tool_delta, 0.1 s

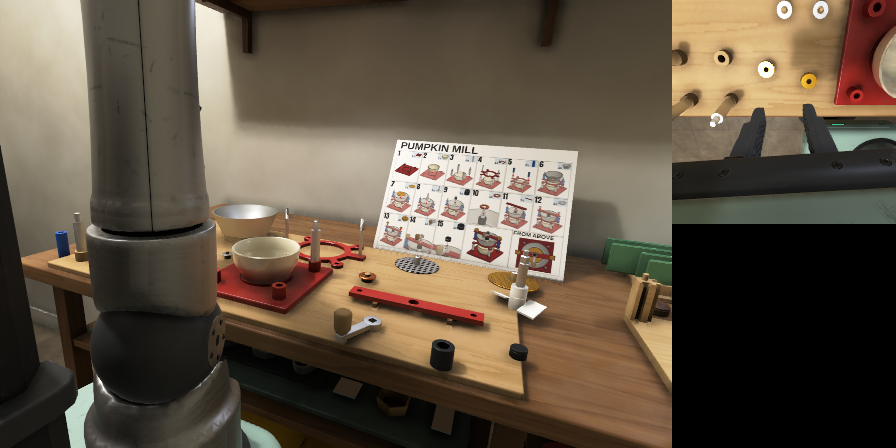R -312 134 695, 1 100 0, 95 -1 -30, 38. Base. Camera 1117, 1 26 97, 100 -5 0

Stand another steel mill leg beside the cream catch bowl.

R486452503501499494500 B500500500
